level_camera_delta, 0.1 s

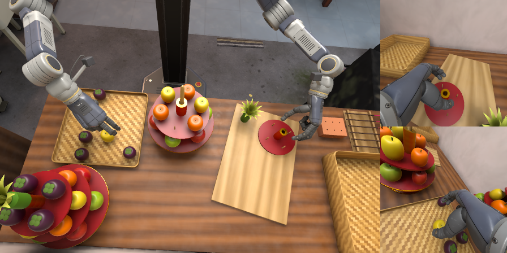R -242 674 286, 13 99 11, 65 0 -76, 78, tips 15 0 124, 24 93 125, 6 92 125, -10 40 66, -22 40 59. L 407 692 281, -57 79 -24, -38 0 93, 65, tips 15 -7 125, 24 -86 125, 7 -86 126, -10 -40 66, -22 -39 60. Base. Camera 809, 5 93 37, 100 -6 0

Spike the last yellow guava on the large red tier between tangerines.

R474529484502498498500t500500500i500500500m500500500r500500500l501499501 L500500500500500500501t500500500i500500500m500500500r500500500l500500500
